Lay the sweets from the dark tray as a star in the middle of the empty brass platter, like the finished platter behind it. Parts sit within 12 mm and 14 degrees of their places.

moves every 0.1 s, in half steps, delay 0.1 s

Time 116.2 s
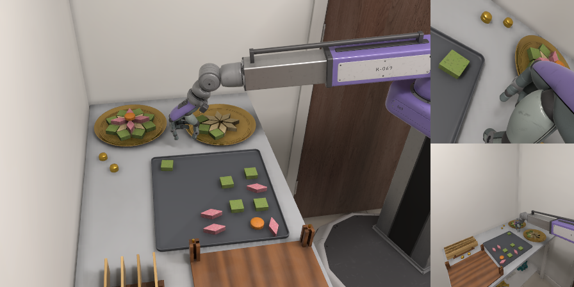C538 R472720535512599499401512508024t515517622i515577623m506537586r492532578l482532570e519664535

R465504424500490518500
R473506445499494514500
R485504466499496510500
hold
hold
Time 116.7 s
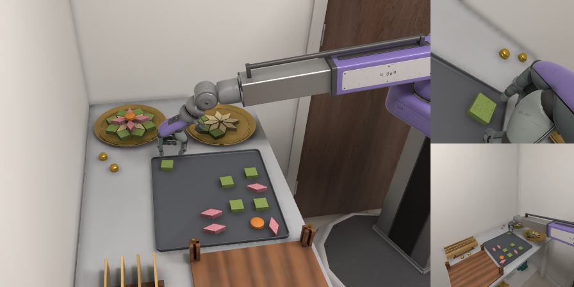C538 R464721520500600500400500501024t515517622i515577623m506537586r492532578l482532570e517667525

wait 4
R502498502
hold
hold
hold
R488512495
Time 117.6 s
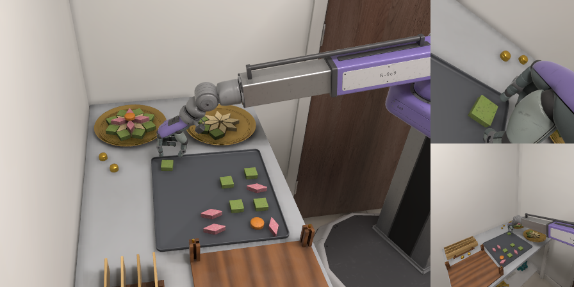C538 R464721520500600500400500501024t515517622i515577623m506537586r492532578l482532570e517667525

R479526488
R483534488
R494532495
R502526500
R502518500
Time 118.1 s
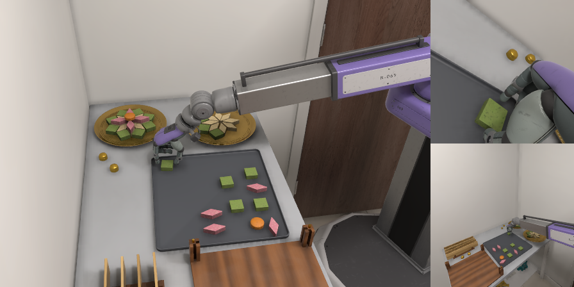C538 R461729518500600500400500501024t515517622i515577623m506537586r492532578l482532570e514674524

R502508500
hold
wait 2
Rt500504500i500496500
Rt500508500i500493500
Rt500511500i500490500
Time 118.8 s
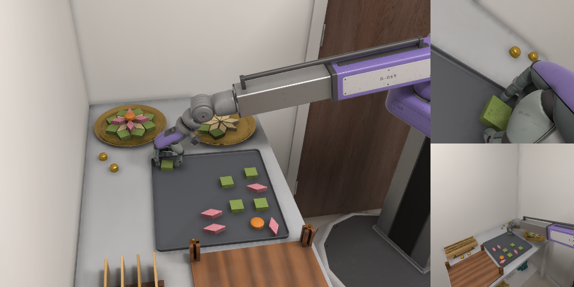C538 R461730518500600500400500501023t515518622i515577623m506537586r492532578l482532570e514675524

Rt500503499i500498500r500499499
Rt501506498i501494499m500498497r500499496l501500497
R500496502t501507498i501492499m500498496l502499496
R500490502t501511498i501489498m500498496r500499496
R502482502m500498496r500499496l502499496
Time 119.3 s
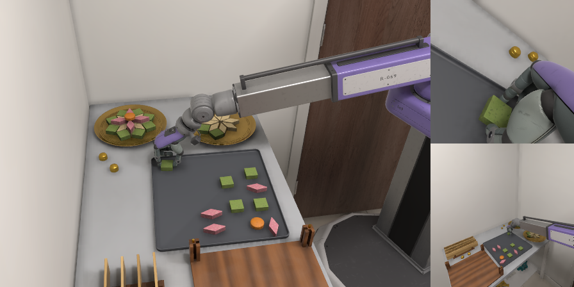C538 R461730518500600500400500501014t515524622i515571623m506535583r492531575l483532567e514674524

R505466507m500498496r500499496l501499496
R508454517m500499496r500499496l501499496
R518454544500504500500m500499496r500499496l501499496
R530466571500506500500m500499496r500499496l501500497
R538476592500508500500m500499496r500499496l500500497
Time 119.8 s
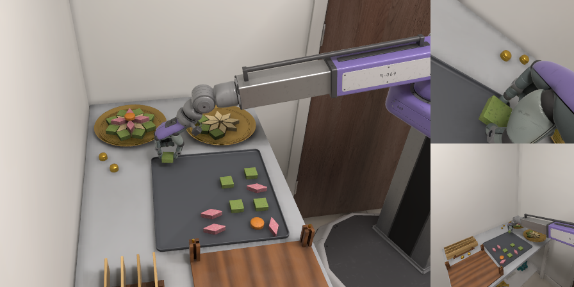C538 R464722524500600500400500503012t515524622i515570623m507533578r492529570l484530561e517667530

R541486600500508500500m500499496r500499496
R544494607500508500500m500499496r500499496l500501498
R544498607500510500500
R544498607500510500500m500500497r500500497l500501499
R542498606502508498500
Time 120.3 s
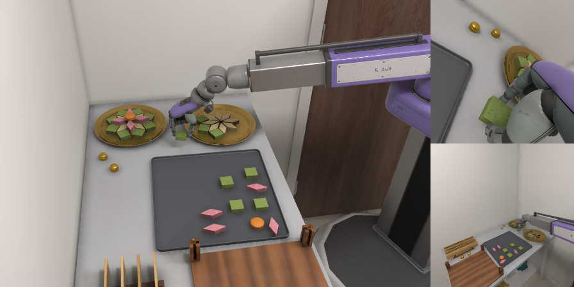C538 R474720549499600499401500510011t515524622i515570623m507532572r492528566l483531557e528665550

R542498604502508498500
R542498604500510500500m500501499r499501498
R544502607500510500500
R542504604500508500500
R539508594502508500500
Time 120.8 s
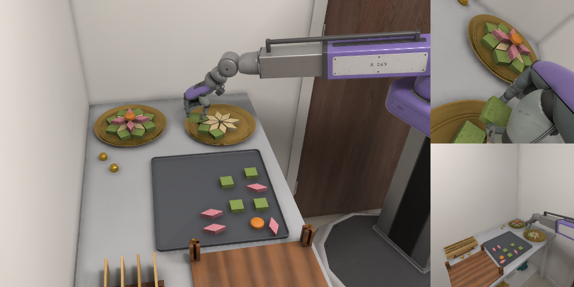C538 R484720576500600499402500518012t515524622i515570623m507533570r492529564l483531557e537666571

R535512582502508500500
R526514563
R520512546500504498500
R510506523
hold
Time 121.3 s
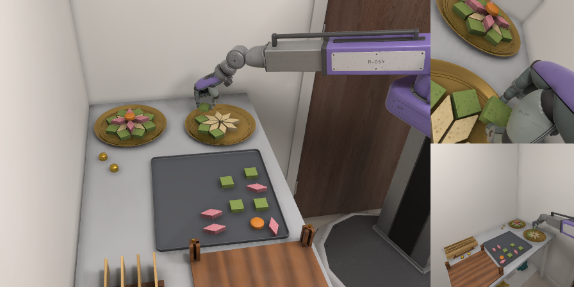C538 R491723592500600500402500522012t515525622i515570623m507533570r492529564l483531557e542668581

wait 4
R500498498
hold
hold
hold
R502504498500498500500
R502512498
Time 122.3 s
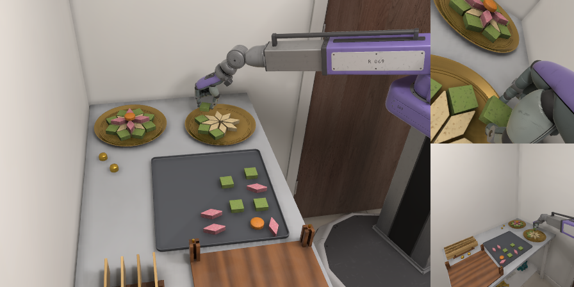C538 R491723593500600500403500523012t515525622i515570623m507533570r492529564l483531557e542668582

R502520500500498502500
R500524500
R500524500
R502520498
R502510500
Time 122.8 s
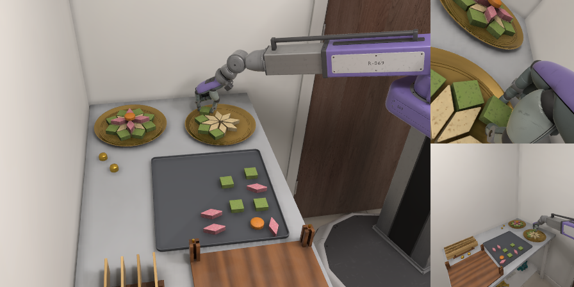C538 R491729592500600500402500521012t515525622i515570623m507533570r492529564l483531557e542673582

hold
R500498500
hold
Rt499510498
Rt500505499i501495500r500500499
Rt501500500i500499500r499500500
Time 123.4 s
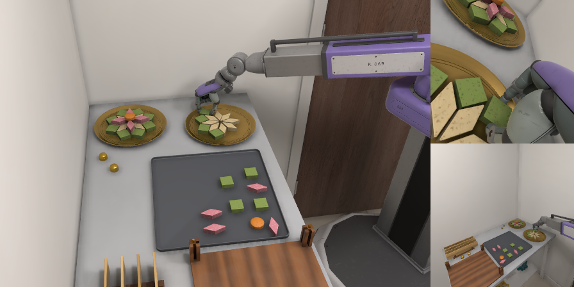C538 R491730592500600500402500521012t514525622i515570623m507533570r492529564l483531557e542674582

Rt501499500i500501500r499500500
Rr500500499
Rt500499500i500501500r500500499
Rt500499500
R500496500499500492500t500498500i500502500
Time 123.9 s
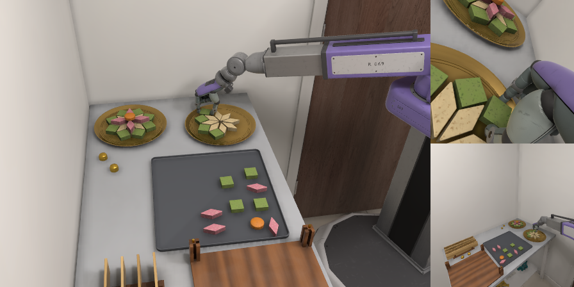C538 R491730592500600500402500521015t515522622i515573623m507533570r492529564l483531557e542674582

R496492500496500478500
R492490501493500465500i500501500
R492490501492500459500t500498500m500501504r500501504l500501504
R498492502491500463500m500501510r500501506l500500508
R506492499493500471500i500501500m500500510l500501510
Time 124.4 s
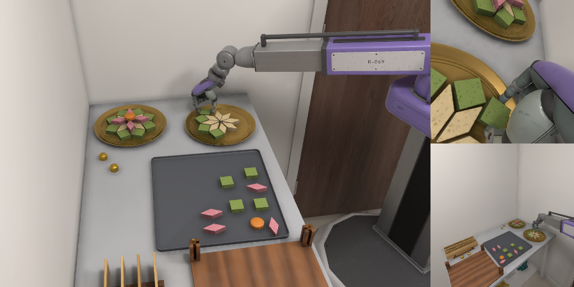C538 R490728592523597495405523521018t515520622i515574623m507533572r492529567l482531559e528668585

R516494498496500482500m500502509r500500506l500500505
R523494494m500503505r500500505
R520498496m499502504r500501503l500501502
R516498496r499502503l500501504
Rm500500502
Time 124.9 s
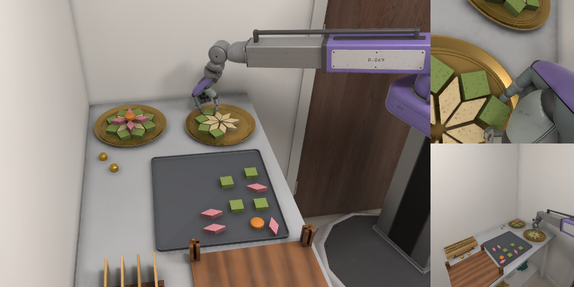C538 R494727592533594492408534520021t515520622i515576623m506536584r492530575l482532566e528667585

R504498498l500500503
Rl500500501
Rm500501501l500500501
Rr500500501l500500501
R500496500t500498500i500502500m500501501
R498486500m500500501l501500502
R496476498
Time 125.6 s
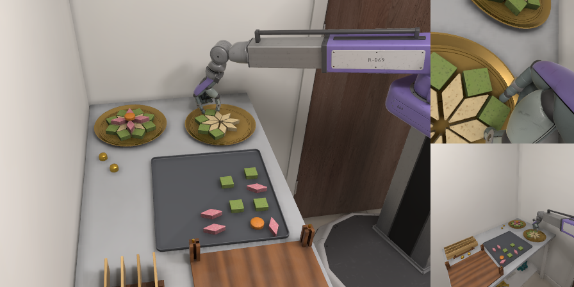C538 R495727592533594492408534520023t515518622i515577623m507536586r491531578l482532570e528666585

R500468482500498502500
R508466463502496502500
R514472435502494504500
R518482411501492508500
R522490396501490510500
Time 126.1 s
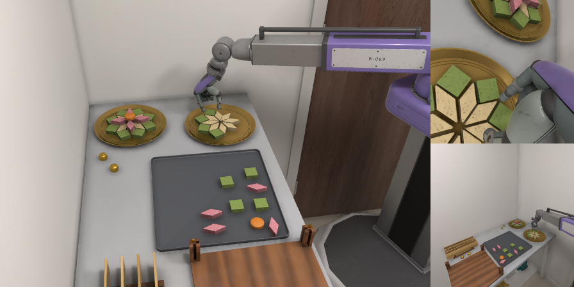C538 R496720580530595495406531517024t515518622i515577623m507536587r491532579l482532571e532661575

R524494390501490510500
R525498388501490508500
R525498388499490508500
R525498388499490510500
R524498390499490510500
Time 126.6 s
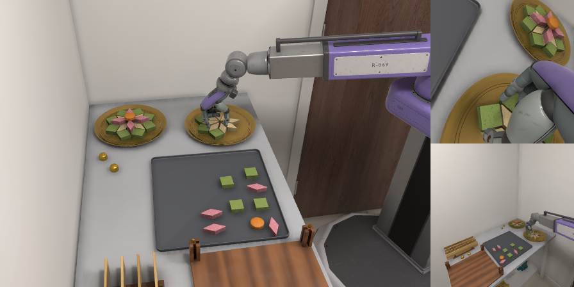C538 R502720553523597498403523509024t515518622i515577623m507536587r491532579l482532571e542661552

R525498388499490510500
R524500390499490510500
R525500388499490510500
R524498390499490510500
R524498390499490510500
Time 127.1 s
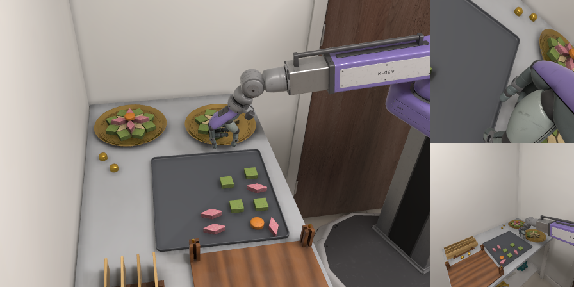C538 R507720525515599500401515501024t515518622i515577623m507536587r491532579l482532571e552662530

R524498392499490510500
R524498392497490510500
R524498390497490510500
R524500390497490510500
R524502392499490508500
